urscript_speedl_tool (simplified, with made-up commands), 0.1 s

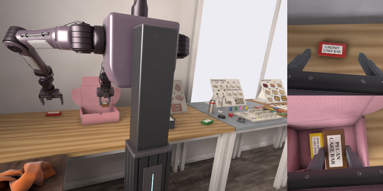R -258 339 1123, -15 92 36, 92 0 38, 47. L -622 360 1124, -13 85 51, 97 0 25, 110. Base. Camera 1261, 1 23 97, 100 -6 0

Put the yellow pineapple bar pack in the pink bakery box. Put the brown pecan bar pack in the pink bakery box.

right: speedl(in_tool([0.000, 0.000, 0.000, 0.00, 0.00, 0.00]), a=5)
right: rq_move(153)
left: speedl(in_tool([0.001, -0.026, 0.093, -0.05, 0.02, 0.03]), a=5)
left: rq_move(1)
set_base([0.000, 0.000, 0.00])
